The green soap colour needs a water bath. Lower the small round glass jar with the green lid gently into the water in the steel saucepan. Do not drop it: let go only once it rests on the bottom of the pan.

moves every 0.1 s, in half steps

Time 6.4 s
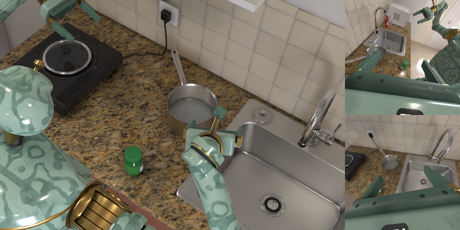C552 R544746432527557578596487477110e546757332 L452745515576535446445492417110e358763510

hold
L501504494
L506512485502498502500
L513526470502496502500
R500498498 L521540453504496504500
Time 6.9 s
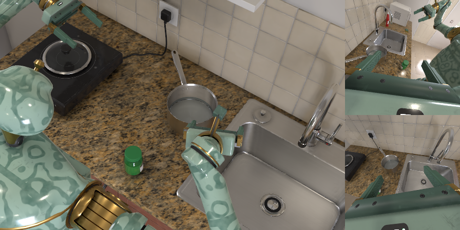C552 R544746432526557578596487477110e546757332 L454749511577537448446492416110e357765510

L527556439505494506500
L532566428507492507500
L536574422507490507500
L537576419507492507500
L538578421507492507500
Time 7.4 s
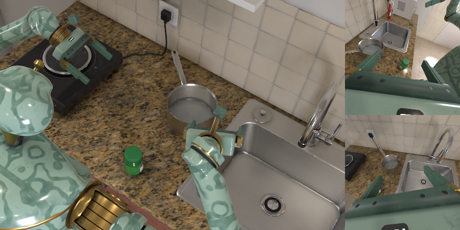C552 R544746432526557578596487477110e546757332 L463767492578544455453495412110e355773507

L538580421507492507500
L536580426507490505500
L536582426507490505500
L536584430507490507500
L537588434507492507500
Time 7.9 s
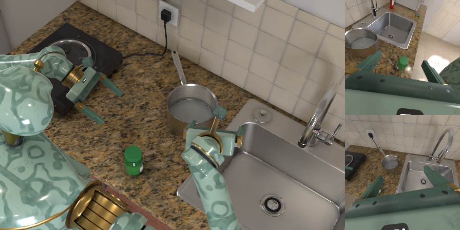C552 R544746432527557578596487477110e546757332 L473788473578551465460498408110e361782504

L536590442507492507500
L531586452505492508500
L524578465505492506500
L519568476504494504500
L515550486
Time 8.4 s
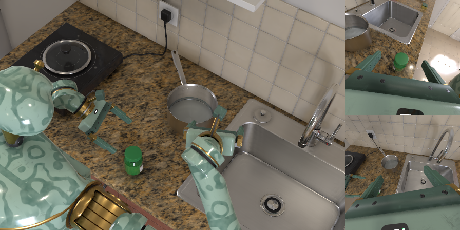C552 R544746432527557578596487477110e546757332 L480808462578556471465500406110e368794498

L509534493
L504520498
hold
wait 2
L500500500
L502502500500500502480
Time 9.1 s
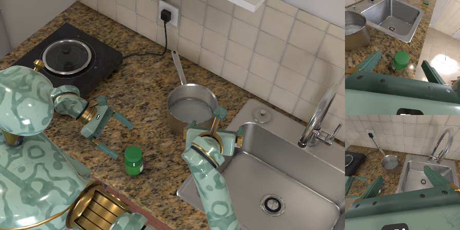C552 R544746432526557578596487477110e546757332 L481812462578556472466500406110e369796496

L506506497
L513514494
L523526489500498500500
L531534487
L529536487
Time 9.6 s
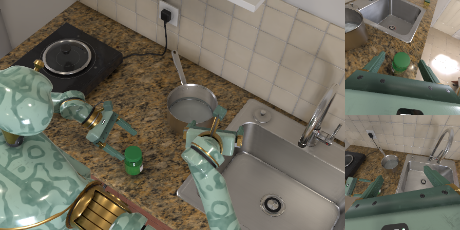C552 R544746432527557578596487477110e546757332 L486817460578557472466500406090e374799494

L521532490
L513522494
L508512497
L502506498
L500502498
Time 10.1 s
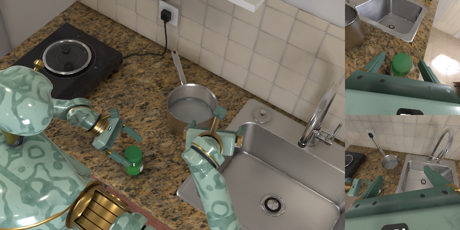C552 R544746432527557578596487477110e546757332 L489822458578557472466500406090e376802491

hold
hold
L500500500500500500460
L500498500500500500460
L500498500500500500460
L498500500500500500460
